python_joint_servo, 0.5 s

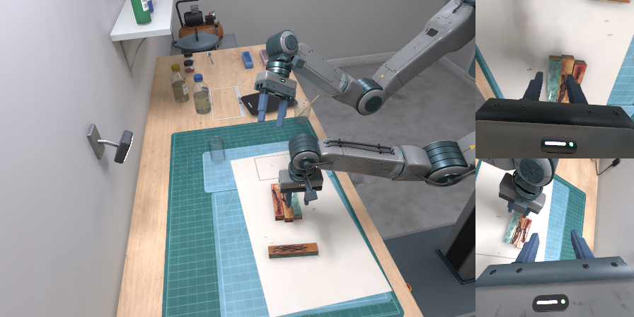R joints 50 -2 80 38 -101 88, 759 -93 1190, 34 63 -70, 83 15 53, 55. L joints 46 -18 58 -6 -104 -88, 714 25 975, -1 -11 -99, 99 -16 1, 40. Torso joints 868. Camera 960 630 1714, -10 -75 -66, -98 20 -7
right.servo_j([0.875, -0.035, 1.404, 0.663, -1.767, 1.542])
right.gripper.move(0.055)
left.servo_j([0.802, -0.314, 1.013, -0.108, -1.814, -1.538])
left.gripper.move(0.040)
torso.move(0.868)

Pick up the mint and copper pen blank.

left.servo_j([0.788, -0.303, 0.954, -0.097, -1.750, -1.538])
